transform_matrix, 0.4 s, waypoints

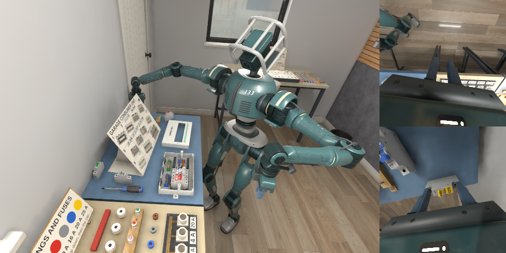R 384 -670 59, 0 0 -100, 75 -66 0, 63. L 394 381 197, 0 1 -100, 77 64 0, 22. Base. Camera 949 566 847, -54 -61 -58, -77 63 6
right matrix: 0.664 0.748 -0.001 0.384 0.748 -0.664 -0.001 -0.670 -0.001 0.000 -1.000 0.059; gripper: 0.063
left matrix: -0.639 0.769 -0.002 0.394 0.769 0.639 0.005 0.381 0.005 0.001 -1.000 0.197; gripper: 0.022
base: 0.000 0.000 0.000

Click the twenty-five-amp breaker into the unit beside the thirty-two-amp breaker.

right matrix: 0.664 0.748 0.000 0.384 0.748 -0.664 -0.001 -0.669 -0.001 0.000 -1.000 0.057; gripper: 0.023
